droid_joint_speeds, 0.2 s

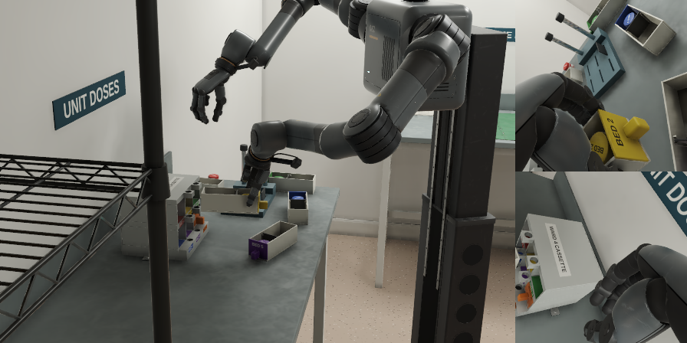R joints 85 99 -110 131 51 -30 52, 522 -272 311, 0 -1 -100, 94 34 0, 16, tips 17 30 123, 25 63 124, 6 63 124, -13 41 66. L joints 45 42 -77 112 54 -40 -31, 445 -57 148, 31 -7 -95, 25 97 1, 52, tips 17 -10 123, 26 -79 124, 6 -79 125, -14 -43 56. Torso joints 883. Base. Camera 764 1594 771, -19 -93 -31, -98 20 0

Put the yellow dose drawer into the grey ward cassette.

[0.00, 0.01, 0.00, 0.00, 0.00, 0.00, 0.00, 0.83, 0.000, 0.000, 0.000, 0.000, 0.000, 0.000, 0.000, 0.000, 0.000, 0.000, 0.000, 0.000, -0.03, -0.08, -0.03, -0.09, -0.06, 0.03, 0.00, 0.61, 0.000, 0.000, 0.000, 0.000, 0.000, 0.000, 0.000, 0.000, 0.000, 0.000, 0.000, 0.000, 0.000, 0.000, 0.000, 0.00]
